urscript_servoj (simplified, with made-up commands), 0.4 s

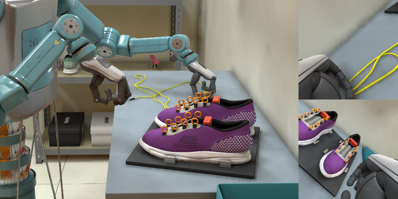R joints 35 40 -26 136 30 -104 46, 444 -221 142, 0 0 -100, 100 0 0, 4, tips 18 33 106, 18 61 108, 6 43 74. L joints 38 34 -15 73 46 -60 4, 604 352 -1, 0 -20 -98, -100 0 1, 0, tips 18 -38 107, 19 -51 108, 6 -45 63. Torso joints 285. Base. Camera 839 -1374 555, -23 92 -31, 97 25 1
right: servoj([0.6109, 0.6947, -0.4539, 2.3688, 0.5285, -1.8108, 0.7969])
right: rq_move(244)
right: set_thumb([0.018, 0.033, 0.106])
right: set_index([0.018, 0.061, 0.108])
right: set_middle([0.006, 0.043, 0.074])
left: servoj([0.6578, 0.5851, -0.2538, 1.2765, 0.7964, -1.0496, 0.0785])
left: rq_move(255)
left: set_thumb([0.018, -0.038, 0.107])
left: set_index([0.019, -0.051, 0.108])
left: set_middle([0.006, -0.045, 0.063])
set_torso([0.285])
set_base([0.000, 0.000, 0.0000])

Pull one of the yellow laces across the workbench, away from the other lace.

right: set_thumb([0.017, 0.032, 0.106])
right: set_index([0.017, 0.061, 0.108])
right: set_middle([0.007, 0.043, 0.074])
left: rq_move(254)
left: set_thumb([0.018, -0.043, 0.104])
left: set_index([0.020, -0.045, 0.104])
